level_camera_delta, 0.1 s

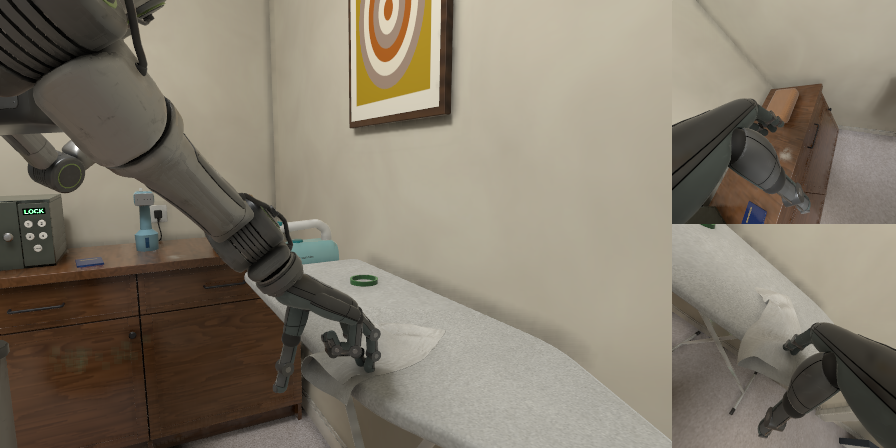R -20 308 616, 1 100 0, 88 -1 47, 114, tips 17 -13 147, 28 124 149, 8 126 149, -12 48 79, -25 47 71. L -561 10 1509, 0 100 0, -36 0 -93, 114, tips 18 13 147, 25 -124 148, 5 -124 149, -15 -125 145, -33 -123 122. Camera 1205, 0 15 99, 100 1 0

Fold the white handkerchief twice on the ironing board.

R500502492500498502500t499500500i500501500m499493501r500500500l500500499 L500500500500500500500
